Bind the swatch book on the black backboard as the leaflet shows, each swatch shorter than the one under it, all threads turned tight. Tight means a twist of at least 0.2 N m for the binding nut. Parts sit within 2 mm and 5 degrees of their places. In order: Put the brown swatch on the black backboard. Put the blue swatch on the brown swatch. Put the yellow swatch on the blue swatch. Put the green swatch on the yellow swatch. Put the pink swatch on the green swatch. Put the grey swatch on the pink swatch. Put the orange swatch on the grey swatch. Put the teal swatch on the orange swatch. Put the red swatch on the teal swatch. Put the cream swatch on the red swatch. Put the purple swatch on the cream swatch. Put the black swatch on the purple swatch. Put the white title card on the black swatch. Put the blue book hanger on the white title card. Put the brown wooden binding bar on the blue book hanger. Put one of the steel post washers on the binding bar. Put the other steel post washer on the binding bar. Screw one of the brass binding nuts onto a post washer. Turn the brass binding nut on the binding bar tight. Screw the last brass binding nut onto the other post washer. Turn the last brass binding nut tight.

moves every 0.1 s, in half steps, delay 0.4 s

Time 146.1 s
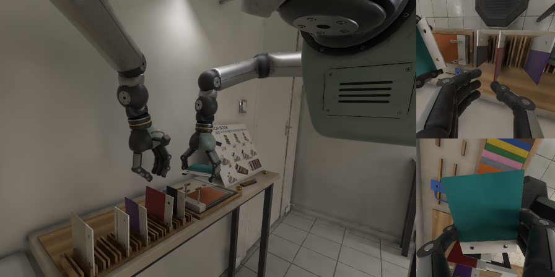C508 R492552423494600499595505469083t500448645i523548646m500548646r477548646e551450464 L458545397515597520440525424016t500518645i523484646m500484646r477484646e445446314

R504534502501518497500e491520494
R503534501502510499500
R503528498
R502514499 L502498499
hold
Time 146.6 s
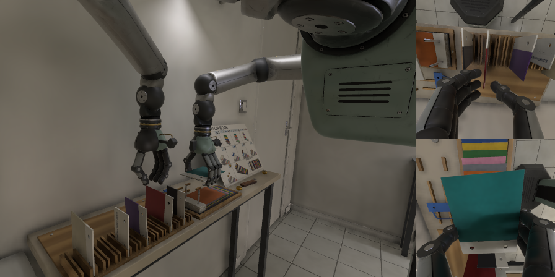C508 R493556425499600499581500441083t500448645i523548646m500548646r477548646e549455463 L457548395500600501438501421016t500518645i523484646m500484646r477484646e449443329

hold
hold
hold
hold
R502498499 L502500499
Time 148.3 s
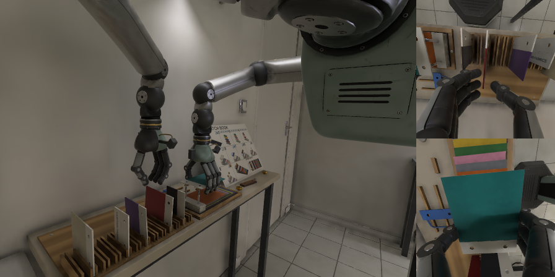C508 R493562425500600500578500437083t500448645i523548646m500548646r477548646e548458462 L457548395500600501438501421016t500518645i523484646m500484646r477484646e449443329

R504508499501500502500 L506506501
R503508501 L504504502
R502506499 L503500501
hold
R502500499
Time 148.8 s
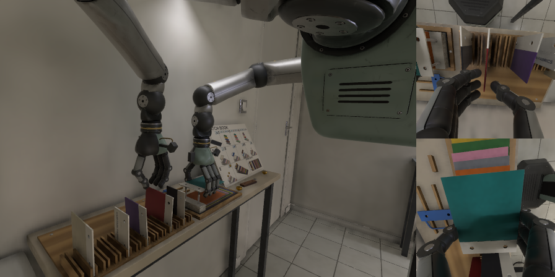C508 R493564425498600500577501437083t500448645i523548646m500548646r477548646e548460462 L458551396500600501438501421016t500518645i523484646m500484646r477484646e449445330

hold
hold
R502504499 L502508499
R502510499t500519500i500491500m500490500r500491500 L502518499t500499500i500501500m500501500r500501500e502508511
R502512499t500506500i500497500m500497500r500497500 L502520499t500495500i500505500m500505500r500504500
R503510501t500499500i500500501m500500501r500500501 L503514501
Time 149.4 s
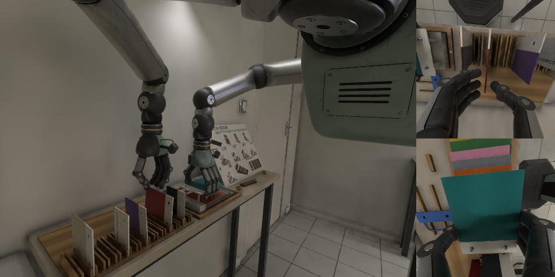C508 R493566425498600501578502437083t500448645i523548646m500548646r477548646e548461462 L458552396500600501438501421016t500518645i523484646m500484646r477484646e449445331

Ri500500501m500500501r500500501 Li500505500m500505500r500504500
Ri500501500m500501500r500501500 Lt500495500i500505500m500505500r500504500
R503498498t500501501 Lt500495500i500505500m500505500r500504500
R505500497t500499501i500502500m500502500r500502500 Li500505500m500505500r500505500
Rt500495500i500508500m500507500r500507500 L502498499499500498500t500495500i500505500m500505500r500505500
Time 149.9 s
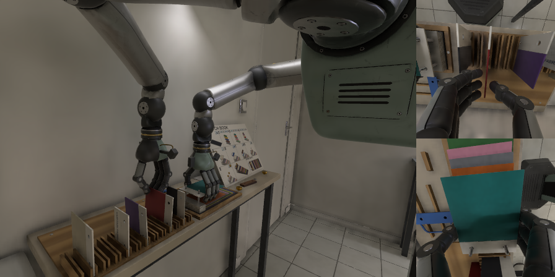C508 R493569425498600501578502437086t500445644i523549646m500549646r477550646e547462461 L458556396500600501438501421011t500515645i523487647m500487647r477487646e449447332

R503502498t500495500i500509500m500508500 Lt500501500i500504500m500501500r500505500
R503502498i500506500m500505500r500504500 Lt500495498i500502499m500503499r500501499
R504498499t500501500i500499500m500499500r500499500 Lt500486493i500506496m500507496r500505497
R503486501t500498500i500501500m500501500r500502500 Lt500477487i500510494m500511494r500508495
R501474502499500498500t500495500i500504500m500505500r500505500 Lt500477487i500512494m500512494r500510495
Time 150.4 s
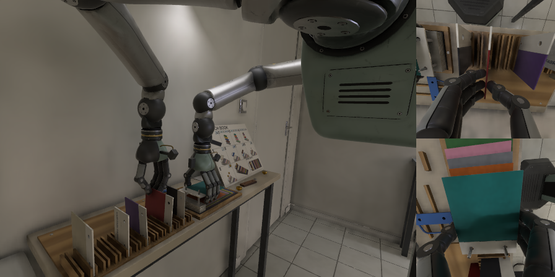C508 R493569424498600501578502437093t500442645i523553647m500553647r477553647e547463461 L458556396501600501438501421000t500511645i523492647m500493647r477492647e449447332

R501464502498498497500t500496500 Lr500511495
R502464499498498497500m500504500 L502496499
R502476499 L502486499
L502470499
L502442499
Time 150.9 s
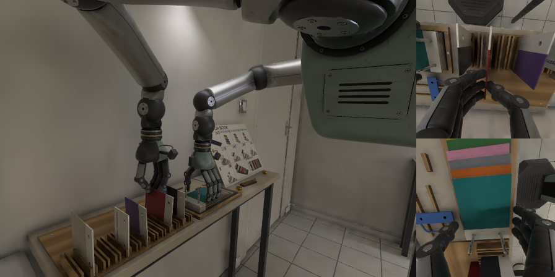C508 R493567425498600501578502437102t500439645i523559647m500558647r477559647e548461462 L458556396501600501438501421000t500509644i523494646m500494646r477493646e449447332

R503498501 L502416499
L503398501e509444489
L504396499e512438485
L503414501502500499500
R502500499 L503444501
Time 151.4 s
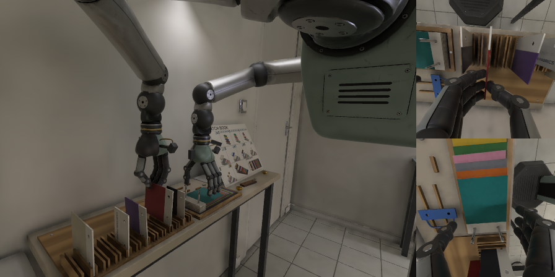C508 R493562425500600500578500438108t500437645i523562647m500562647r477562647e548459462 L458549396501600501438501421000t500509644i523494646m500494646r477494646e449443330

L503470501502500499500
L502490499
hold
hold
hold
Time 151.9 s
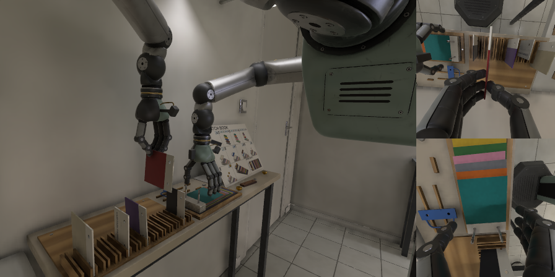C508 R493562425500600500578500438108t500437645i523562647m500562647r477562647e548458462 L458526396501600502438503422000t500509644i523494646m500494646r477494646e451430325

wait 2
R507482507 L504500502506500494500
R514464514500496500500 L505502504512500489500
R523442523501486502500 L508506504520500484500
R530426530499478503500 L510508508527500479500
R531418532498470504500e552440530 L510508508530500477500
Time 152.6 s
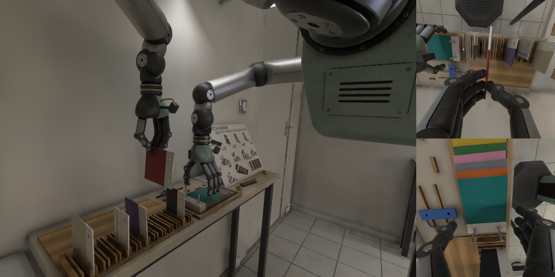C508 R493562425500600500578500438108t500437645i523562647m500562647r477562647e548458462 L458525396502600502438503421000t500509644i523494646m500494646r477494646e451430324

R532416534501464504500e551424521 L511508509530500477500
R531418532501464504500e549420513 L513508508530502477500
R529420529499466503500e551434511 L511508509530502477500
R524430522499464503500 L509510511531500474500
R515448512499464503500 L509510511531500474500
